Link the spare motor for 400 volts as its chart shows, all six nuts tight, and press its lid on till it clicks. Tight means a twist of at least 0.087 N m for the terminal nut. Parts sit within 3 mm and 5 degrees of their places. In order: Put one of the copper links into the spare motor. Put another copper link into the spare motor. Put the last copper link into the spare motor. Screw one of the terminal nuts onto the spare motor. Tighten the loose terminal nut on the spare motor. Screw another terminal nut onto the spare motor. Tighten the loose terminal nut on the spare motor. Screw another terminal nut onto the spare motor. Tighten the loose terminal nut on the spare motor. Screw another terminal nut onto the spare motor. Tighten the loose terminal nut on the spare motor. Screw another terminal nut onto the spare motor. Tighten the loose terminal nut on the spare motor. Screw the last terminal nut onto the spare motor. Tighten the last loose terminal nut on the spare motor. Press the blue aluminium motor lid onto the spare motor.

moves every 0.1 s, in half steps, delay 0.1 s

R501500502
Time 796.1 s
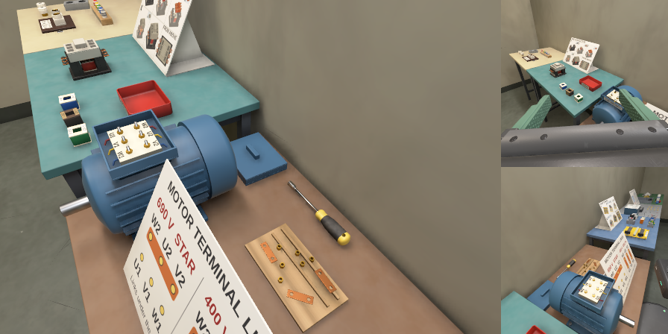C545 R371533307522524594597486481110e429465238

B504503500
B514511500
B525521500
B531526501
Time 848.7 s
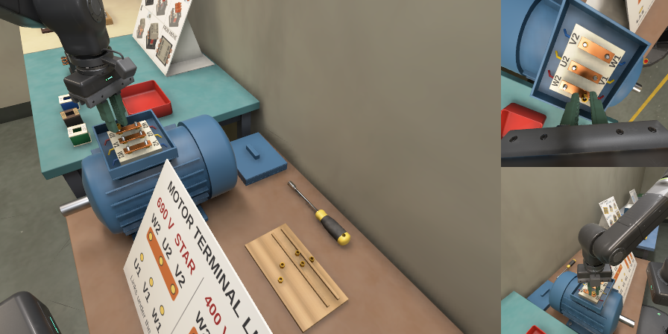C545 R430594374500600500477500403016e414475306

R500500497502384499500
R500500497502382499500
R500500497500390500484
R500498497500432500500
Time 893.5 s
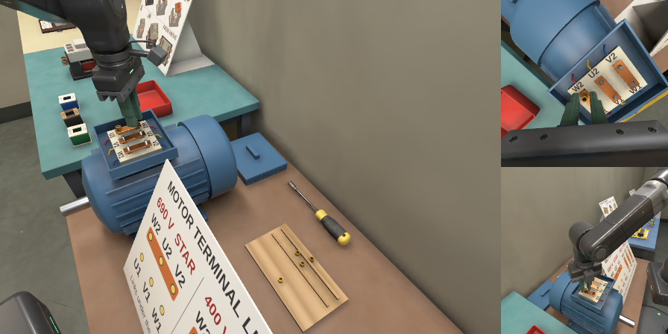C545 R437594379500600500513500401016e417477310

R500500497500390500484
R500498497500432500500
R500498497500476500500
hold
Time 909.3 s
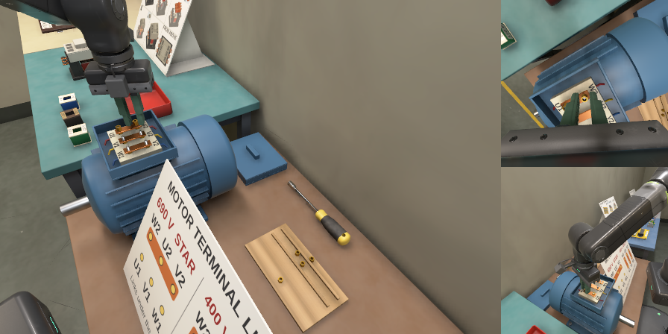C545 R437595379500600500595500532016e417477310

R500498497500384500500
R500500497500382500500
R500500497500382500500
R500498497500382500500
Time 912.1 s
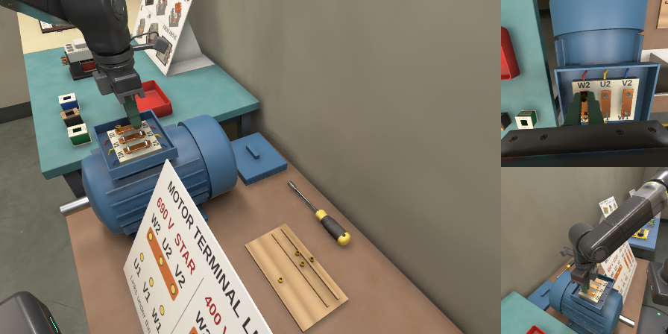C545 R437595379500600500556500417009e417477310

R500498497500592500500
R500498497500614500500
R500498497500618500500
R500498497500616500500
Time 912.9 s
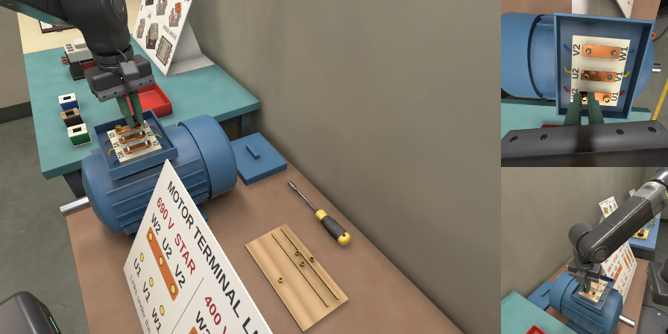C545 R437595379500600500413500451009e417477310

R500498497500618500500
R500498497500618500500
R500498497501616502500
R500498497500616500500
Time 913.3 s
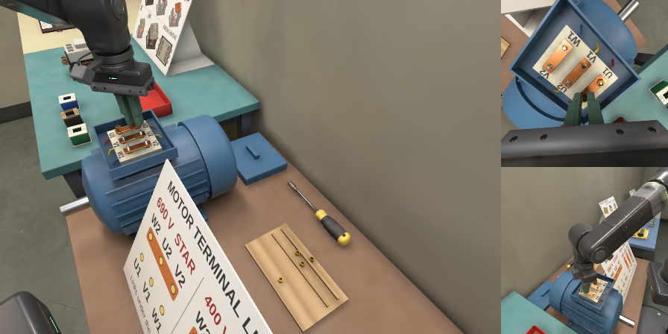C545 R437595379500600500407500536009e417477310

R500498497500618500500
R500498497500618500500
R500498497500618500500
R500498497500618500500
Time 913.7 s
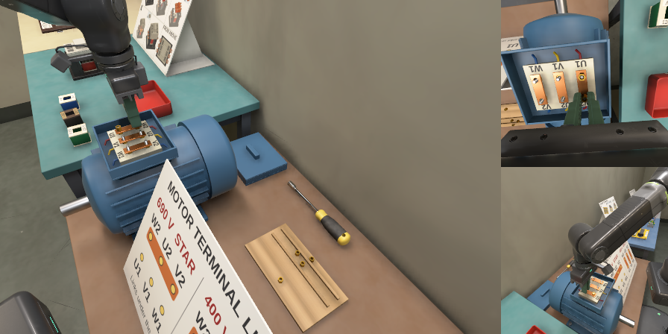C545 R437595379500600499468501595009e417477310

R500498497502618499500
R500498497502616499500
R500498497500616500500
R500498497500618500500
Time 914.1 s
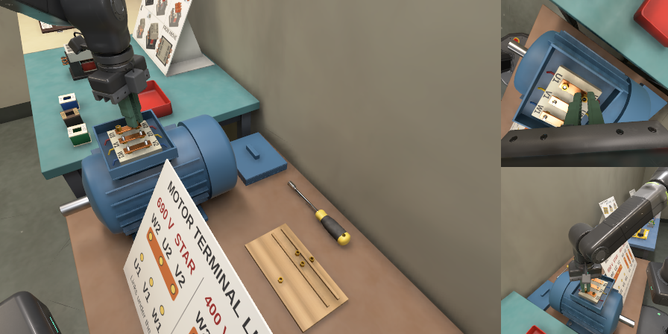C545 R437595379500600500542500591009e417477310

R500498497500618500500
R500498497500618500500
R502498499501608502510
R503498498501568502507
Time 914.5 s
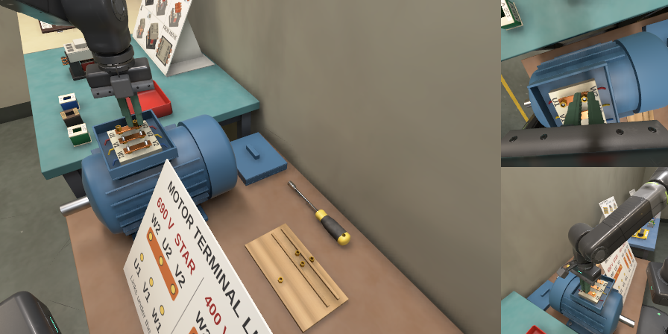C545 R437595379500600500599501517009e417477310

hold
hold
hold
hold
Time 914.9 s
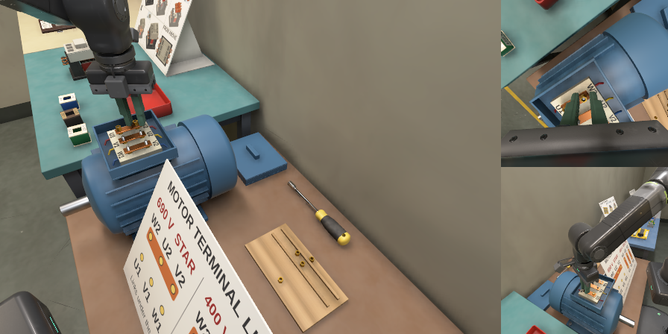C545 R438595379499600500600501506016e418477310

R499498498500492500500
R498498497500454497500
R498498497500410497500
R500498497500388500500
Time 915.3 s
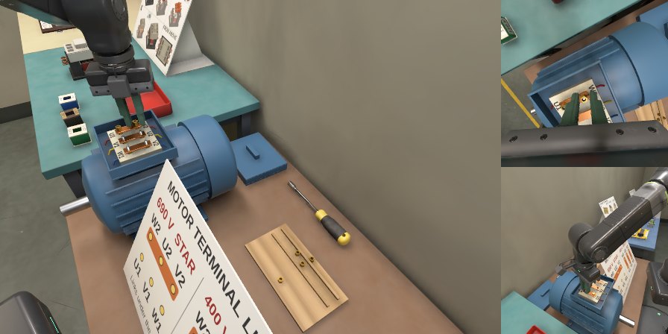C545 R437595379500600500592500539016e417477310

R500500497500382500500
R500500497500382500500
R500498497500382500500
R500498497500384500500
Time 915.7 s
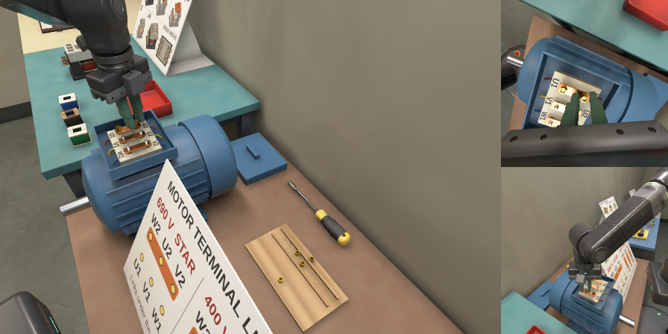C545 R437595379500600500529500596016e417477310

R500498497500384500500
R500498497500382500500
R500498497500382500500
R500498497500384500500
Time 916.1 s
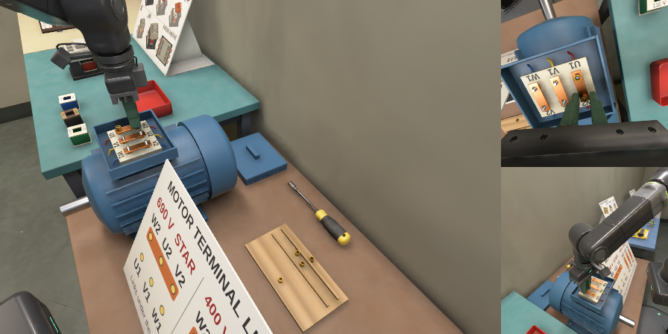C545 R437595379500600500445500584016e417477310

R500498497500384500500
R500498497500382500500
R500500497500382500500
R500500497500384500500
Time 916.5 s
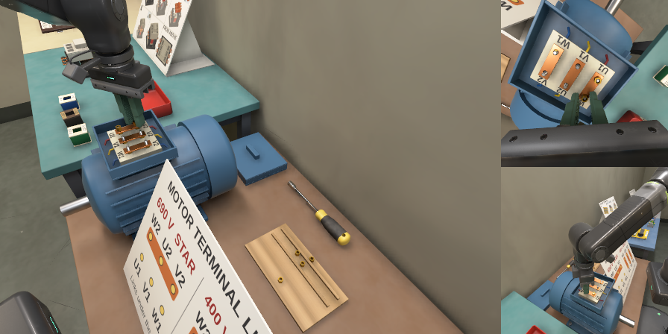C545 R437595379500600500401500512016e417477310

R500498497500384500500
R500498497502382499500
R499498498502382499500
R499498498500384500500
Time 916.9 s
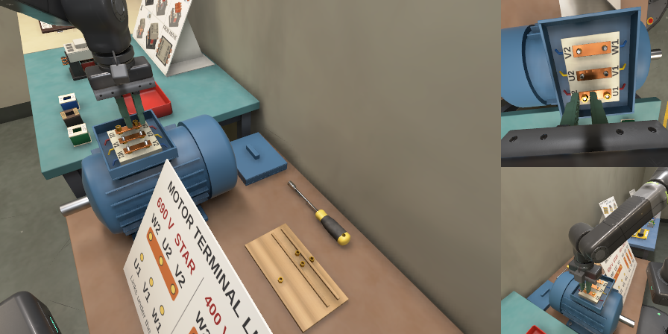C545 R437595379500600500427500431016e417477310

R502498499500384500500
R503498498500384500500
R500498497502382499500
R500500497502382499500
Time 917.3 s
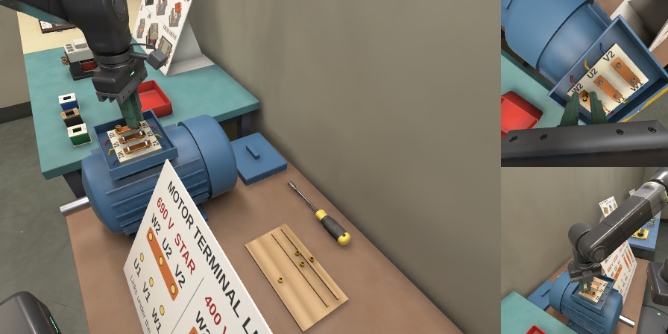C545 R438595379500600500506500400016e417477310

R500498497500392500484
R500498497500432500500
R500498497500474500500
hold
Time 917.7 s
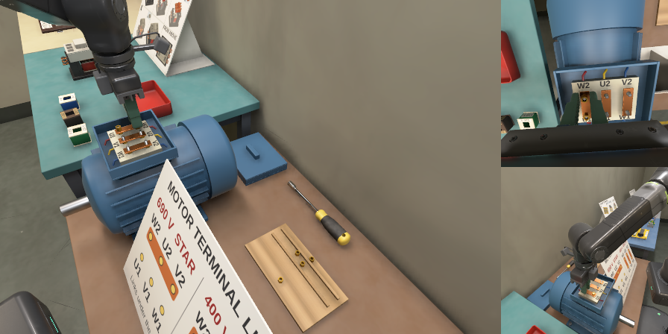C545 R438595379500600500555500417016e417477310

hold
hold
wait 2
R500500497500546500500
R500500497500592500500
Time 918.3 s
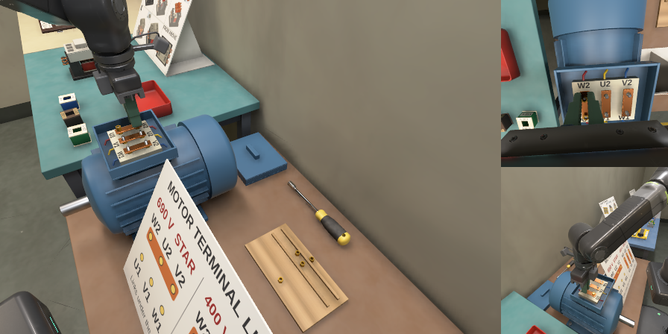C545 R438595379500600500552500415009e417477310

R500500497500610500500
R500500497500612500500
R500500497500612500500
R499500498500612500500
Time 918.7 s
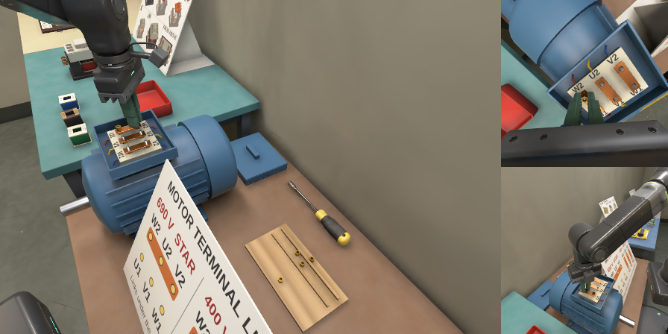C545 R438595379500600500473500404009e417477310

R499500498500610500500
R499500498500610500500
R499500498500612500500
R502500499500612500500
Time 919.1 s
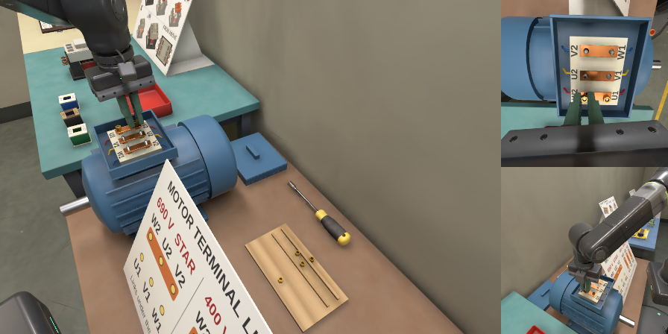C545 R437595379500600500411500455009e417477310

R502500499500612500500
R502500499500612500500
R502500499503610500500
R502500499502610499500
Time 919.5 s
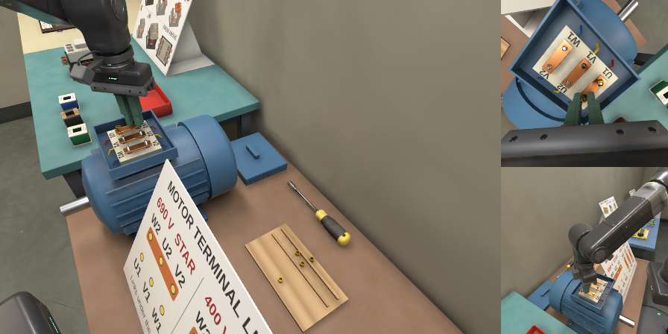C545 R437595379500600499406500535009e417477310

R502500499500612500500
R502500499500612500500
R502500499500612500500
R502500499500610500500
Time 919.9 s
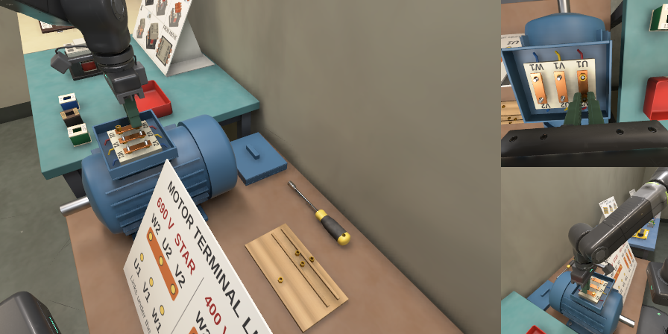C545 R437595379500600499463501593009e417477311

R502500499502610499500
R502500499502612499500
R502500499500612500500
R500500497500608500500
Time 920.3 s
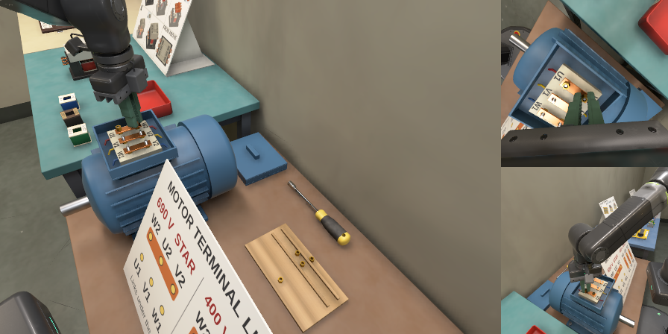C545 R437595379500600500544500590009e417477311

R500500497500594500500
R500500497502580499500
R502500496502566499500
R502500496500556500500
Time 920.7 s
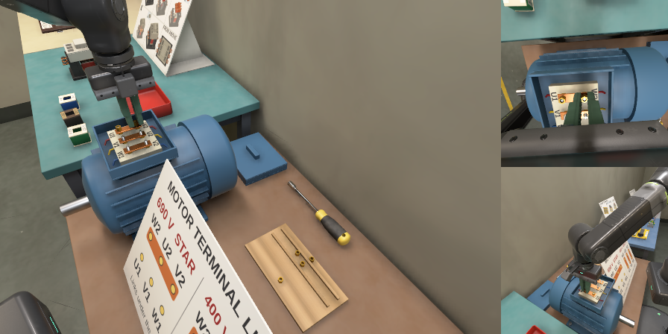C545 R437595379500600500590500544009e417477310

R500500497500548500500
R500498497500538500500
R500498497500522500500
hold
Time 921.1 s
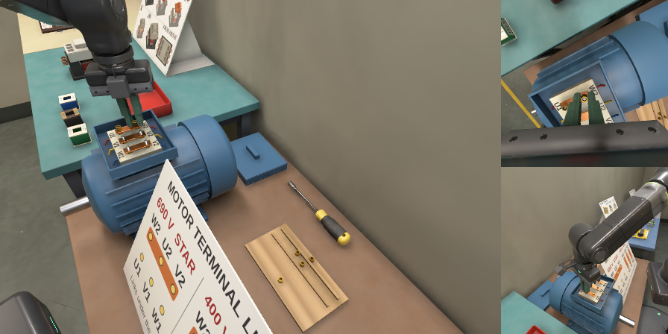C545 R437595379500600500599500514010e417477310

hold
R500498497500502500510
R500498497500502500506
hold
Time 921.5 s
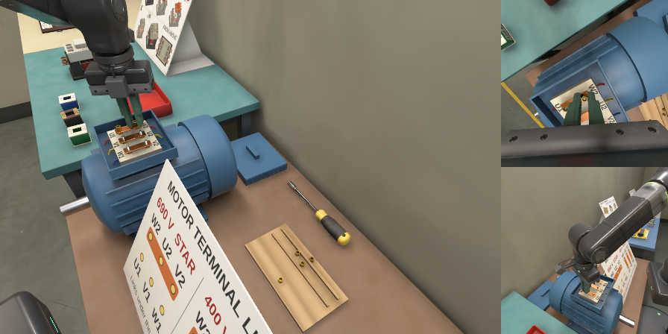C545 R437595379500600499599500512010e417477311

hold
hold
hold
hold
hold
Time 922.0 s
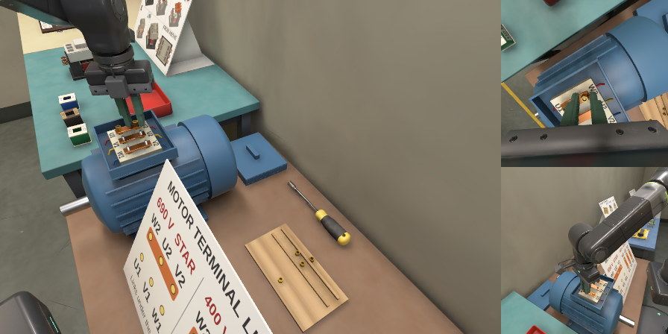C545 R437595379500600499599500512016e417477310

R500496497
R503482495
R510466490501496502500
R529448475501482502500
R552436459500464500503
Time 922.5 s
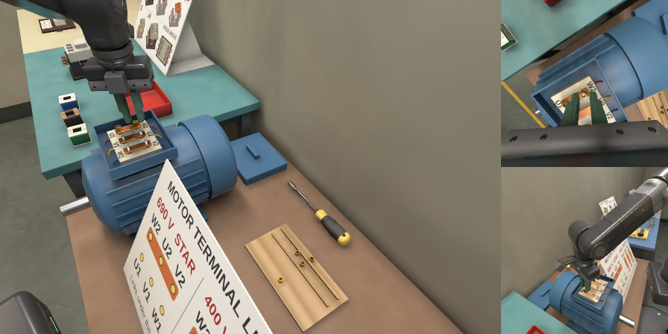C545 R439590378499600500599501515016e418475305

R574444445502446499500
R590464437500434500500
R596488435499424498500
R596506438499418498503
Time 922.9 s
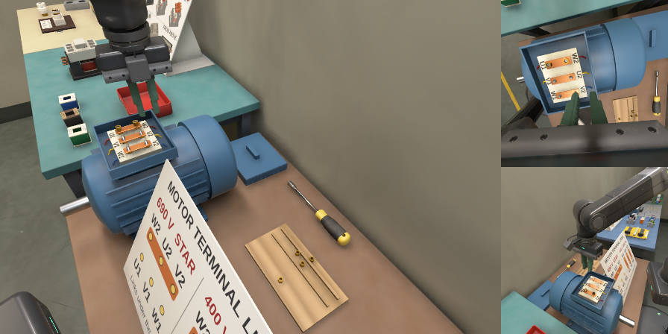C545 R453581368499600500588500548016e422471297

R590522440499416498500
R584530445500414500500
R576536448500414500500
R570540450500414497500
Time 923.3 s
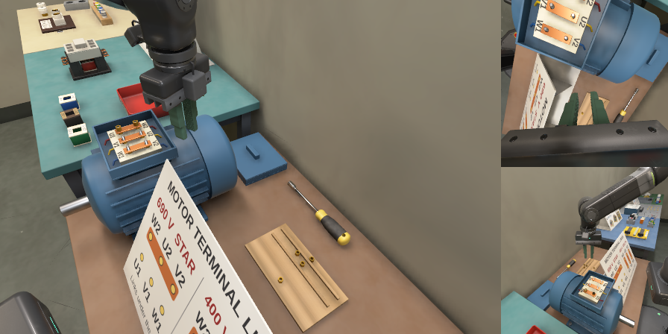C545 R475585354499600500536500593019e432472295

R565542454500414497500
R561544455499414498500
R558548454499414498500
R557550456499414498500
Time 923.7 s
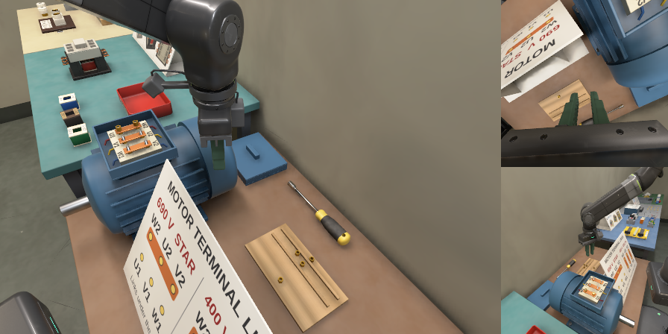C545 R489595345500600500473500596019e441475298

R554552455502414499500
R554556455502416499500
R551562455499416498500
R549566456499414498500
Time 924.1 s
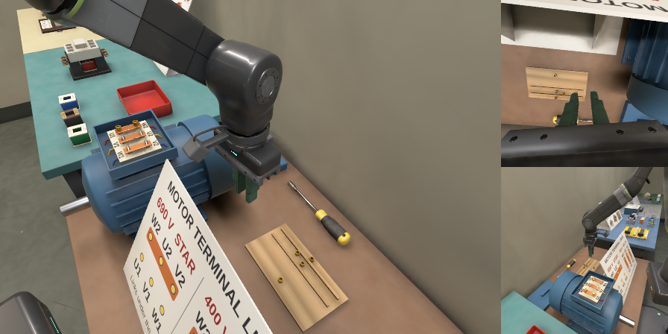C545 R501607335500600500421499562019e452480301

R547572456499414498500
R545580454500414497500
R542590457502416499500
R538598460500420500500
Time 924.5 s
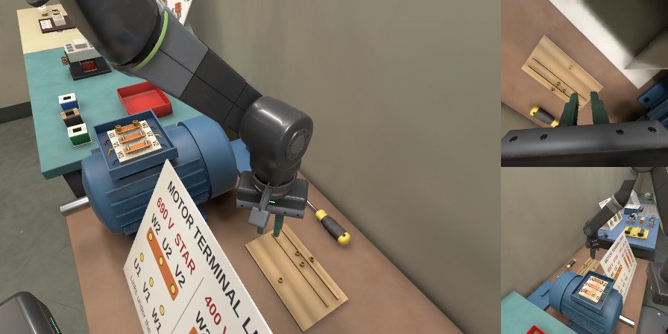C545 R510622327500600500401500510019e463487304

R527594469499432498500
R517584479500448497500
R509562488500468497500
R502542493500486500500
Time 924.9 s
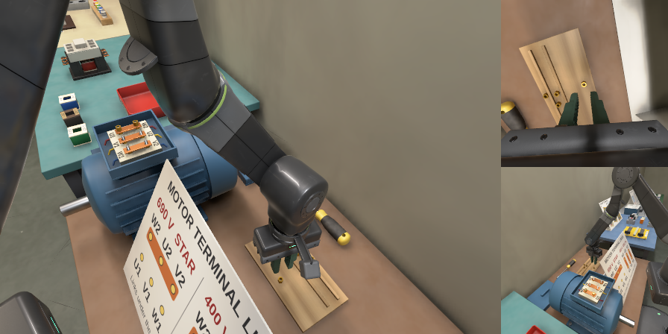C545 R517644320500600500409500458019e479503310

R499524498500496500500
R499512498
R499506498
R499506498
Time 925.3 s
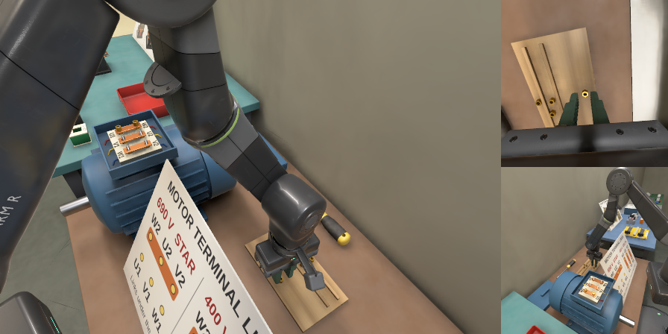C545 R517649320500600500411500455019e481506311

hold
hold
hold
hold
hold
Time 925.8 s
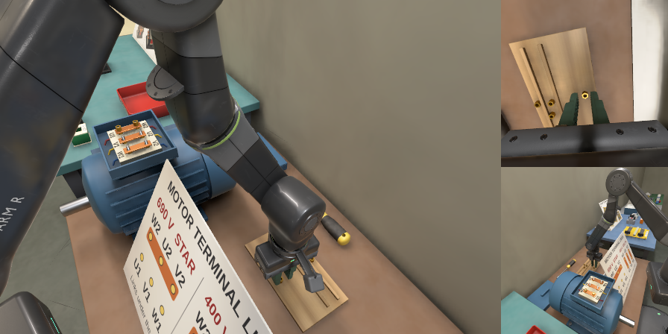C545 R517650320500600500411500455019e481506311

R497500502
hold
R497498500
hold
hold
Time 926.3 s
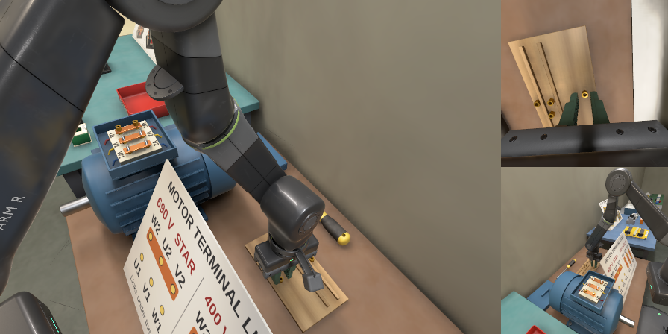C545 R517650320500600500411500455019e481506312

R497508500500498500500
R497516500
R498516501
R498512501
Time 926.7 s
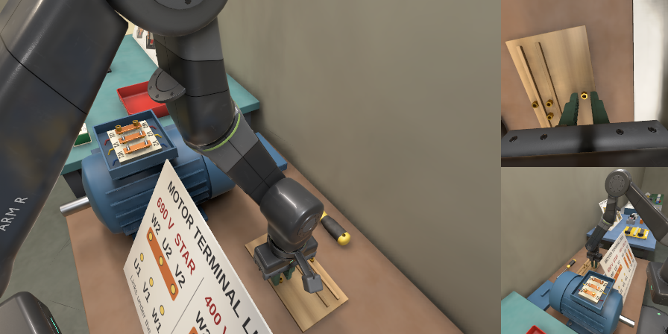C545 R517652320500600500411500454019e482508313

R497506500
hold
R499498498
R499500498502500499481
